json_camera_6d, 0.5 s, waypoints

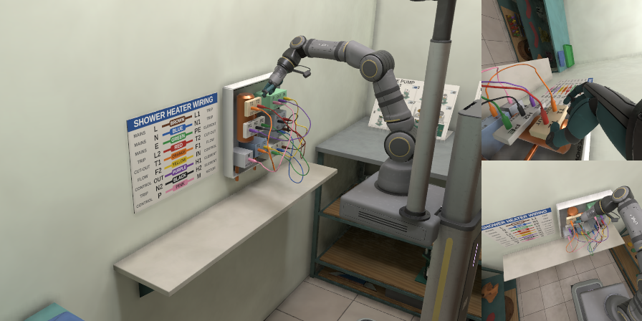R 93 -232 1765, -46 72 52, -45 32 -83, 25, tips 13 13 91, 13 66 91, 5 36 62. Base. Camera 835, 1 -93 -37
{"arm": {"position": [0.093, -0.232, 1.765], "rotation": [0.769, 0.615, -0.176, -0.448, 0.323, -0.834], "gripper": 0.025, "thumb": [0.013, 0.013, 0.091], "index": [0.013, 0.066, 0.091], "middle": [0.005, 0.036, 0.062]}, "base": [0.000, 0.000, 0.000]}

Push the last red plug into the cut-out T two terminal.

{"arm": {"position": [0.210, -0.245, 1.755], "rotation": [0.652, 0.678, -0.340, -0.650, 0.269, -0.711], "gripper": 0.028, "thumb": [0.012, 0.012, 0.091], "index": [0.013, 0.067, 0.091], "middle": [0.005, 0.037, 0.062]}, "base": [0.000, 0.000, 0.000]}
